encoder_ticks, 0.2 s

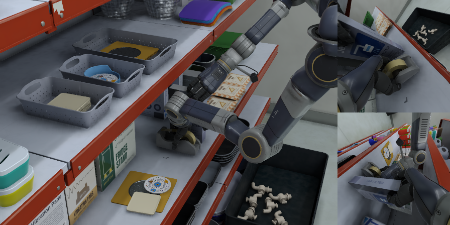R joints 46 87 -123 101 32 -10 -3, 514 -93 171, 64 0 -77, -2 100 -1, 31, tips 15 21 124, 21 67 126, 4 67 125, -13 67 121, -27 64 109. L joints -8 32 -15 55 39 -63 -84, 552 -14 30, 28 4 -96, -1 100 4, 52, tips 16 -18 124, 22 -85 125, 5 -85 125, -12 -85 122, -28 -87 110. Torso joints 682. Camera 44 1187 879, 36 -80 -49, -91 -41 -1
2572,3033,648,3200,2413,1934,2014,31,15,21,124,21,67,126,4,67,125,-13,67,121,-27,64,109,1960,2413,1880,2675,2489,1334,1090,52,16,-18,124,22,-85,125,5,-85,125,-12,-85,122,-28,-87,110,682

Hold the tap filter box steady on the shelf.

2574,3032,648,3199,2412,1938,2013,17,16,36,121,21,59,123,4,62,123,-13,65,121,-27,64,109,1961,2410,1887,2670,2496,1343,1095,37,18,-63,107,20,-58,121,5,-70,122,-12,-79,122,-28,-88,110,682
